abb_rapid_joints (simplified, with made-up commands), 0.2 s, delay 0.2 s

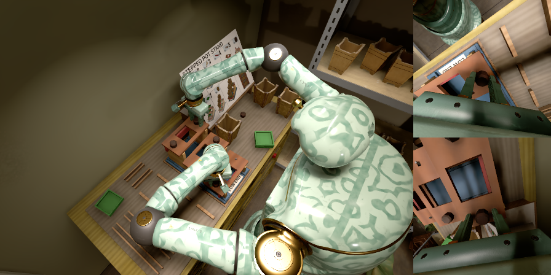R joints 123 8 -127 70 150 -84 167, 571 -71 1000, 0 0 -100, 100 -10 0, 43. L joints 95 28 -99 124 112 -99 82, 357 79 902, 0 0 -100, 71 70 0, 29. Torso joints 296. Base. Camera 148 371 1739, 37 -44 -82, -79 -61 -3
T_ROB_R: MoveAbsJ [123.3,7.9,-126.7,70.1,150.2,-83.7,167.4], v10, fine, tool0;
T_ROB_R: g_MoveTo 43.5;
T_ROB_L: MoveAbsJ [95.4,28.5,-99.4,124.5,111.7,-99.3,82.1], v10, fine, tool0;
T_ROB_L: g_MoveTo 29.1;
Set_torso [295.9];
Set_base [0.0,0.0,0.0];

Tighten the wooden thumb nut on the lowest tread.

T_ROB_R: MoveAbsJ [118.2,11.0,-116.7,70.0,143.4,-91.2,129.9], v200, fine, tool0;
T_ROB_L: MoveAbsJ [94.8,28.4,-98.6,124.5,112.0,-100.3,75.1], v20, fine, tool0;
T_ROB_L: g_MoveTo 20.3;
Set_torso [294.8];
Set_base [-0.1,-0.1,0.0];
